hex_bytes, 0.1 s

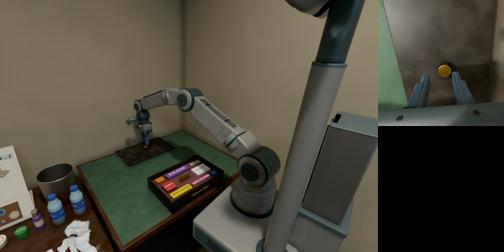R -252 566 1025, 1 100 0, -65 1 76, 35. Base. Camera 638, 1 41 91, 100 -2 0

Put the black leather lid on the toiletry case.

7FA80C811800800800AF7800800800
